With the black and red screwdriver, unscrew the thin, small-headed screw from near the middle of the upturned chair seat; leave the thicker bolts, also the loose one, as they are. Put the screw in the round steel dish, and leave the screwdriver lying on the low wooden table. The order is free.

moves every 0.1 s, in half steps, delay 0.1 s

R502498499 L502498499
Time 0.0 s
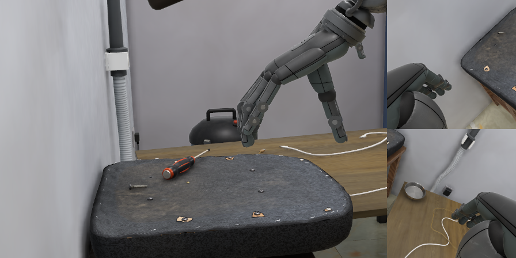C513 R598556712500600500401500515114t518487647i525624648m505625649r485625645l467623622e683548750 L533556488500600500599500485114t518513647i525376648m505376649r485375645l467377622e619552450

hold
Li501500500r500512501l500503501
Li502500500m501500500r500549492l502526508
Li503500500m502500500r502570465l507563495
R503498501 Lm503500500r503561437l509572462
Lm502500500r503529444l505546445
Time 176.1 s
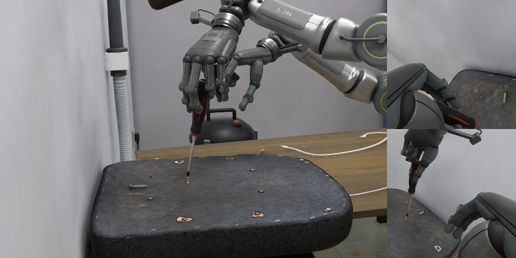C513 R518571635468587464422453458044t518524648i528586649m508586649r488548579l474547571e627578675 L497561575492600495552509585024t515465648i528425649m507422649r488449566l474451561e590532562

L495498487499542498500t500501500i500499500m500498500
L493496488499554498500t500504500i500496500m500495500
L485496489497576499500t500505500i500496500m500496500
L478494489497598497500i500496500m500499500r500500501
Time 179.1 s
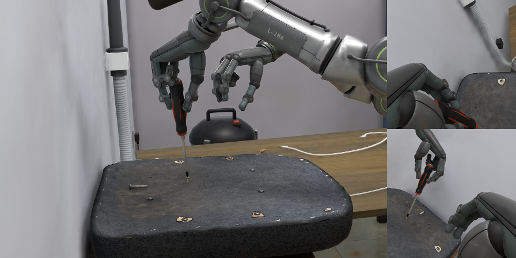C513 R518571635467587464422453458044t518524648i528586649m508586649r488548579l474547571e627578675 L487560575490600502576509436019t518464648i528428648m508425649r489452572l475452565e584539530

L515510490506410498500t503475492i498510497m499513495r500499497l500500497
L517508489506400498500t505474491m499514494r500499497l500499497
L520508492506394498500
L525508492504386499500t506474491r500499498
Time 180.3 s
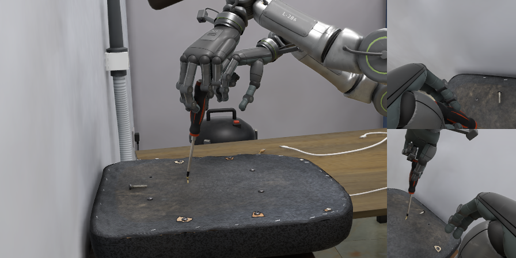C513 R518571635467587464422453458044t518524648i528586649m508586649r488548579l474547571e627578675 L497560575491599496558509581019t516463647i528429648m508425649r488449567l474450561e590538559

L511508506499460498500t507474491
L510508504499472498500
hold
hold
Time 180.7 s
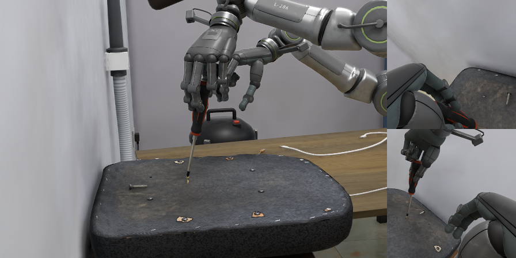C513 R518571635467587464422453458044t518524648i528586649m508586649r488548579l474547571e627578675 L498560576492599494541509591019t517463647i528429648m508425649r488449567l474450561e590525564

hold
L505508496499502498500t507475491
L501508493499514498500t503488497i499504499m499507498
L501508491499526498500t499500500i499500500m500501500
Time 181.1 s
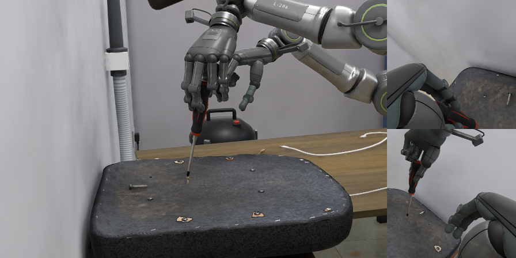C513 R518571635467587464422453458044t518524648i528586649m508586649r488548579l474547571e627578675 L498560576492599494541509591019t517463647i528429648m508425649r488449567l474450561e590524565

L499508487501536497500t500501500i500499500m500499500
L497506486499540498500
L496504484499542498500t500501500i500499500m500499500
L495502487499544498500t500501500i500499500m500499500
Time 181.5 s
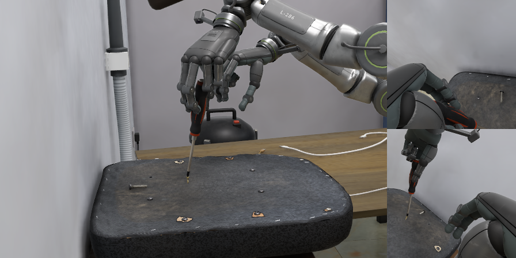C513 R518571635468587464422453458044t518524648i528586649m508586649r488548579l474547571e627578675 L497561575491600495559509580023t517465648i528426649m508423649r488449567l474450561e590536560

L488500487499562498500t499505500i500494500m500495500r500501501l500500501
L480496489497586497500t500505500i500493500m500494500r500502505l501503503
L475492491495606498500t500505500i500493500m500496500r500501504l501502506
L474488493493616499500t501501500i500497500m500499500r501503505l500501504
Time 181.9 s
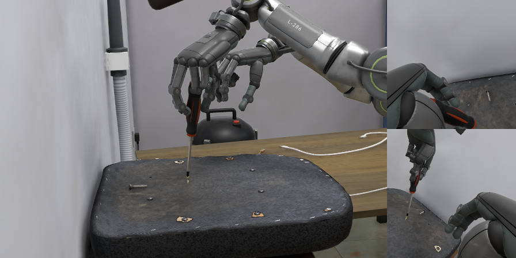C513 R518571635468587464422453458044t518524648i528586649m508586649r488548579l474547571e627578675 L494561573492600497586508550033t517470648i528420649m508418649r488451570l474452563e591546553

L476488499494618500500r500501506l500501503
L478488505496614501500m500501500r500501506l500500502
L482490509497608503500
L487492510497600503500l501500502
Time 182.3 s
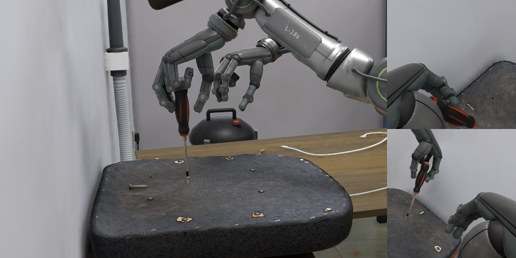C513 R518571635467587464422453458044t518524648i528586649m508586649r488548579l474547571e627578675 L490560573492600498598507483035t518470648i528418649m508418649r488452577l474453567e588548539

L491492510499596503500r500500501l501500502
L493494509499580503500r500500501
L496492506501552504500l500500502
hold
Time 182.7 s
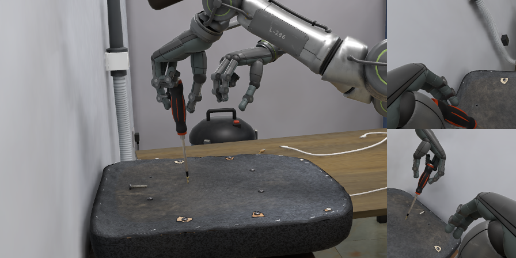C513 R518571635467587464422453458044t518524648i528586649m508586649r488548579l474547571e627578675 L487560575491600501576507435035t518470648i528418649m508418649r488452578l475453569e584540531

hold
hold
hold
Lt500498500i500501500m500503499
Lt500494501i500505501m500507500
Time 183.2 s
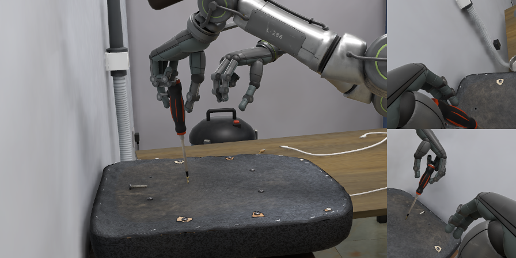C513 R518571635468587464422453458044t518524648i528586649m508586649r488548579l474547571e627578675 L487559576490599502572509431035t518470648i528418649m508418649r488452579l474453571e584538530

Lt500491500i500508500m500510500
Lt500494500i500510500m500505500
Lt500500499i500505500m500500499
Lt500496499i499500500m500503499
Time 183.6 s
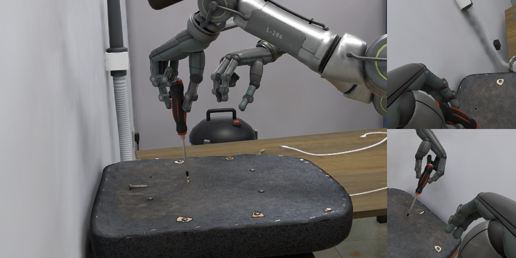C513 R518571635467587464422453458044t518524648i528586649m508586649r488548579l474547571e627578675 L487559576490599502572509431023t518466649i529425649m508424650r488452579l474453571e584538530

Lt501485496i499503498m499508497r500500498l501500498
Lt502478494i498507497m499511496r500500496l501499497
Li499508497
L504502500t501481494m500511496r500500496l501499497
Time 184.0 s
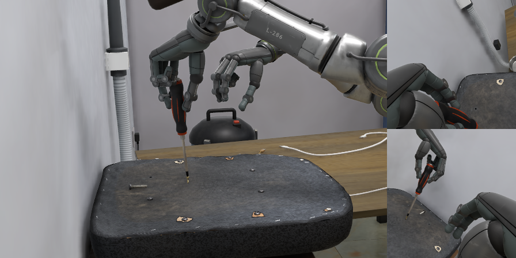C513 R518571635468587464422453458044t518524648i528586649m508586649r488548579l474547571e627578675 L487559576490599502572509431020t518464648i528426649m507425649r488452577l475453569e584538530

L504504499500488500500r500500497l501499497
L507506495502460499500r500500497
L509508490503434497500t501480493i498508497m499513495r500499497l500500497
L513510490505414496500t502477492i498509497m499514494r500499497l500500497
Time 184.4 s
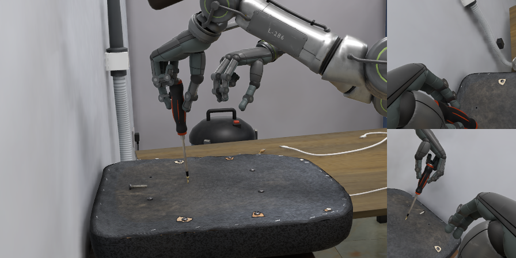C513 R518571635467587464422453458044t518524648i528586649m508586649r488548579l474547571e627578675 L487559575490599502577509436020t518463648i528427648m508424649r488452573l475452565e584540530

L517510489506404498500t503474491i498510497m499515494r500499497
L520510490506396498500r500499497l500499497
L524510490504390499500r500499497
L528510495504384500500
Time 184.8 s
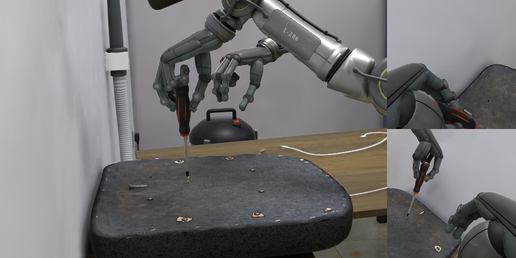C513 R518571635467587464422453458044t518524648i528586649m508586649r488548579l474547571e627578675 L490560573491600501598509485019t517463648i528428648m507425649r488451569l475451562e588549537

L533510502504382500500
L533510506505382502500t504474491r499498499
L527508508503400501500
L522508511498424501500
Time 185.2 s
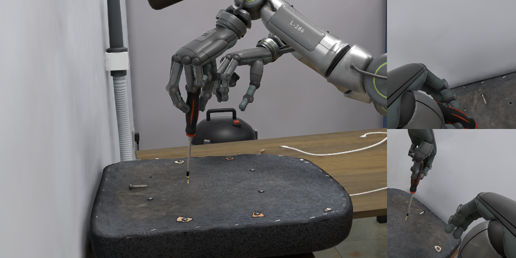C513 R518571635467587464422453458044t518524648i528586649m508586649r488548579l474547571e627578675 L494560573491600499585508552019t517463648i528428648m507425649r488450567l474451561e590547550

L515508511497444499500
L513508510499452498500
L510508509499456498500
L510508509500458500500
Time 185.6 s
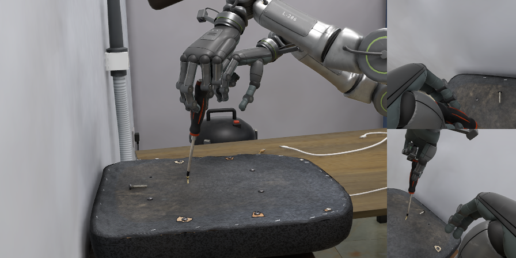C513 R518571635467587464422453458044t518524648i528586649m508586649r488548579l474547571e627578675 L497560575491599496558509581019t517463648i528428648m507425649r488449567l474451561e590537560

L510508504500468500500
L509508501499480498500
hold
hold
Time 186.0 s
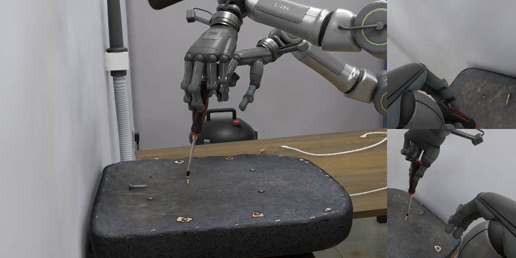C513 R518571635467587464422453458044t518524648i528586649m508586649r488548579l474547571e627578675 L498560576491599494541509591019t517463648i528428648m507425649r488449567l474451561e590525565

hold
L503508492499514498500t503477493i499508498m499514495r500500499
L500508489499528498500t501489497i499504499m500506498
L499508487499538498500t500501500i499500500m501500500r500500499
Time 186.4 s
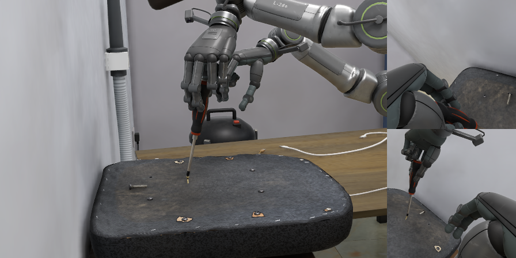C513 R518571635467587464422453458044t518524648i528586649m508586649r488548579l474547571e627578675 L498560576492599494542509590019t517463648i528428648m507425649r488449567l474451561e590524565

L497508486499540498500i500499500m500499500r500500501
L497506486499542498500r500500501
L495504487499544498500t500501500i500499500m500499500
L488500487499562498500t500502500i500499500m500498500
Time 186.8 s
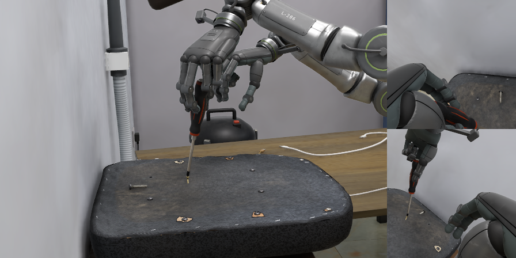C513 R518571635467587464422453458044t518524648i528586649m508586649r488548579l474547571e627578675 L497561574491600495561509578023t518465648i528426649m507423649r488449567l474451560e590538559

L482498488497586497500t499505500i500495500m500495500r500501501l500501502
L477494490495606498500t500506500i500493500r500500504
L474490493495616498500t500504500r500502507l501502506
L474488500494616500500t501501500i500497500r500501505l501501504
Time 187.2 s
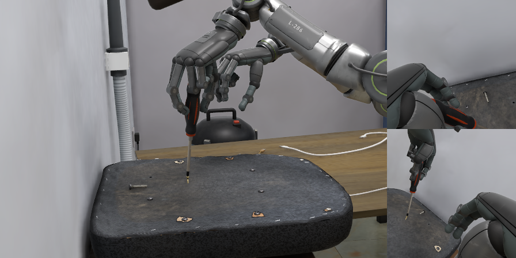C513 R518571635468587464422453458044t518524648i528586649m508586649r488548579l474547571e627578675 L494561573492600497590508543032t517469648i528421649m507419649r488450569l474451562e590548549

L478488505494614502500r500500504l500501503
L482490509496608501500r500500502l501502503
L487492510497602503500r500500502l501502503
L489492511499596503500r500500502l501501503
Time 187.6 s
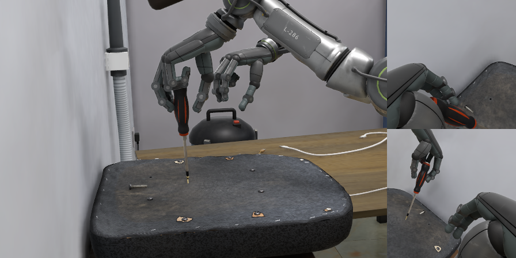C513 R518571635467587464422453458044t518524648i528586649m508586649r488548579l474547571e627578675 L489560574492600498597508476035t518470648i528418649m507418649r488450575l474453567e587547536

L493494509500580504500r500501502
L496492506501550504500
L501494502r500501501l500499501
L503496501503506501500r500501501l500499501
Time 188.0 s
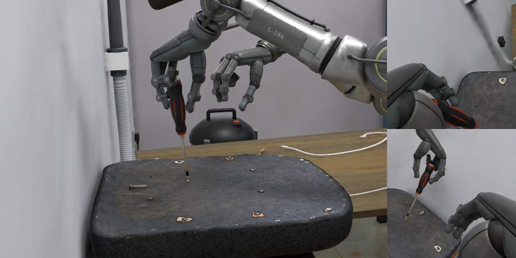C513 R518571635467587464422453458044t518524648i528586649m508586649r488548579l474547571e627578675 L487559575490600501574508433035t518470648i528418649m507418649r488451577l475454570e584538531

hold
hold
Lt500498500i500501500m500504499
Lt500494500i500505500m500507499
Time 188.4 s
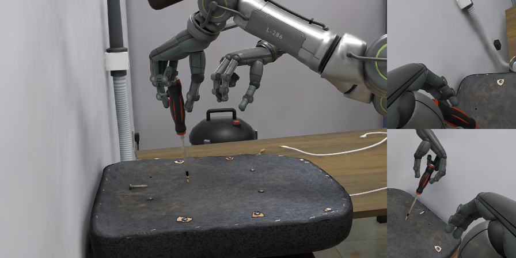C513 R518571635468587464422453458044t518524648i528586649m508586649r488548579l474547571e627578675 L487559576490599502572509431035t518470648i528418649m507418649r488452578l475453571e584538530

Lt500491500i500508500m500510499
Lt500491500i500510500m500504500
Lt500496499i499500500m500501499
Lt501488496i499501499m500506497r500500497l500500497
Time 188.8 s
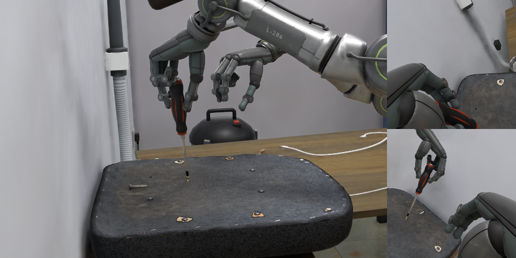C513 R518571635467587464422453458044t518524648i528586649m508586649r488548579l474547571e627578675 L487559576490599503572509431024t518466649i528425649m507423650r488452578l475453571e584538530

Lt502483494i499503498m500509496l501500497
L504498500t501485495i499505498r500500496l501499497
L504498500t501484495i499508498m500512496r500500497l501499497
L504500500r500500497l501499497
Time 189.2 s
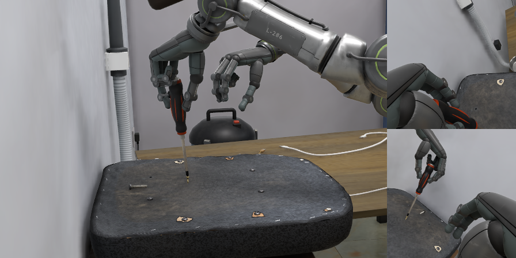C513 R518571635468587464422453458044t518524648i528586649m508586649r488548579l474547571e627578675 L487559576490599503572509431022t519463647i528424648m508422649r488452575l475453568e584538530

L504502499500488500500i499507498r500500497l500499497
L506506493501460497500m499511496r500499497l500500497
L509508490503434497500t500482495i499507498r500499497l500500497
L513508488503416497500t501480494i499508498m499513496r500499497l500499497
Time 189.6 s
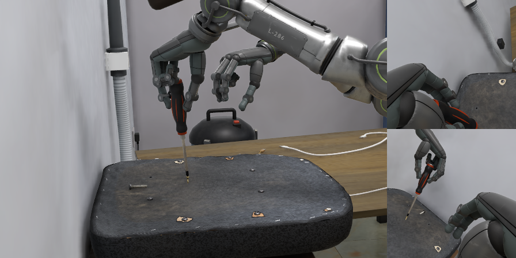C513 R518571635467587464422453458044t518524648i528586649m508586649r488548579l474547571e627578675 L487559575490599502577509437022t518464647i528425648m508423649r488452571l475452564e584540530

L517508489506406498500t503477493i499509498m499514495r500499497
L522508489506398498500t506476492i499509497m500515494
L525508492506388498500r499499498l500499499
L528508495504382500500t507476492m500514494r499498499
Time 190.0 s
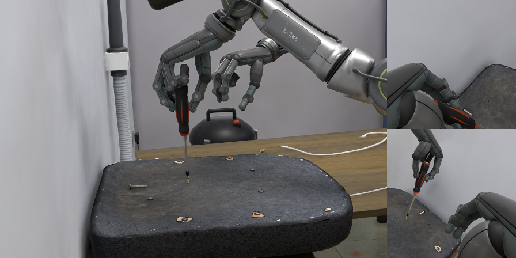C513 R518571635467587464422453458044t518524648i528586649m508586649r488548579l474547571e627578675 L490560573491600501598509485020t515463647i528426648m507424649r489451568l474451561e588549536

L531508503504380500500
L533508506503382501500
L528506510501400502500
L522506511499426503500
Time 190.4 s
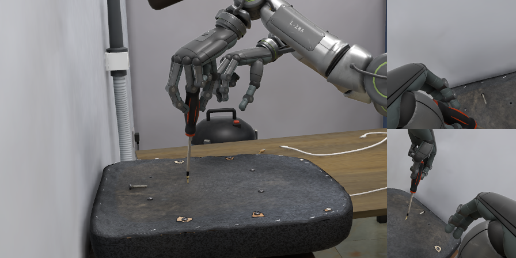C513 R518571635467587464422453458044t518524648i528586649m508586649r488548579l474547571e627578675 L494560573491600499585508552020t515463647i529427648m508424649r488449567l474450560e590547551

L515506509498446501500t508476492i498508498r500500499
L512506508499454498500
L510506509499456498500
L510506509500458500500
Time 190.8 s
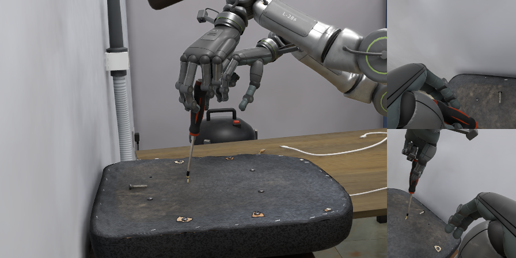C513 R518571635467587464422453458044t518524648i528586649m508586649r488548579l474547571e627578675 L497560574491599496558509581020t516463647i529426648m508424649r488449567l474450560e590537560

L510506504500468500500
L509506501500480500500
Lt508476492
hold
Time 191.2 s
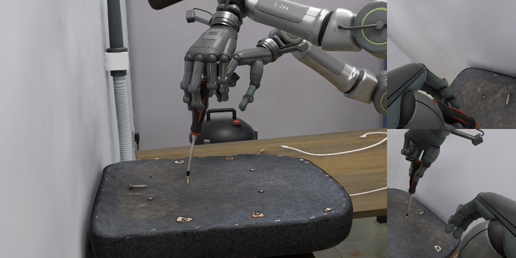C513 R518571635467587464422453458044t518524648i528586649m508586649r488548579l474547571e627578675 L498560576492599494541509591020t516463647i529426648m508424649r488449567l474450560e590525565

hold
L505506496499502498500t507477492
L501506493499514498500t503489497i499504499m499507498
L500506489499528498500t499500500i500501500m500500501
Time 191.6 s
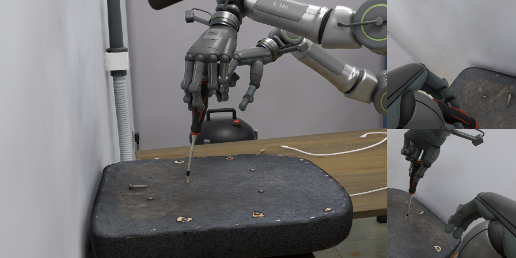C513 R518571635467587464422453458044t518524648i528586649m508586649r488548579l474547571e627578675 L498560576492599494540509591021t518463647i529426648m508424649r488449567l474450560e590524565

L497506486499538498500t500501500i500499500m500499500
L497506486499540498500
L495502487499542498500t501500500i500499500m500499499
L496498489500544500500t500501500i500499500m500498500
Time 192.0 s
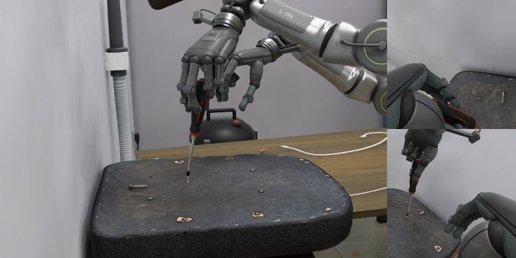C513 R518571635468587464422453458044t518524648i528586649m508586649r488548579l474547571e627578675 L497561575492600495557509582024t517465647i529424648m507423649r488449567l474450560e590536560

L489496489499562498500t500503500i500497500m500496500
L482494488497586497500t500504500i500496500
L476492488495606498500t500502500i500498500
L474490493495616498500t500502500i500499500r500503503l500501502
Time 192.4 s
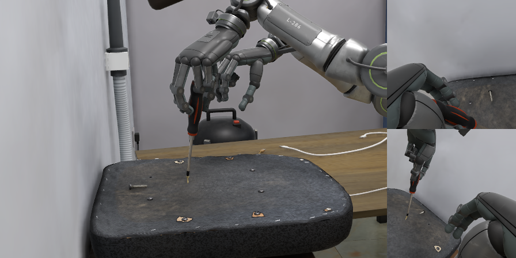C513 R518571635467587464422453458044t518524648i528586649m508586649r488548579l474547571e627578675 L495561573492600497582508557030t517468647i529421649m507420649r488449567l474450560e590546553

L476490499496616500500i500499500r500502507l501503506
L479488506496612501500r500502508l500502505
L482490509497606503500r500501504
L487492510497600503500r500500502l500500502
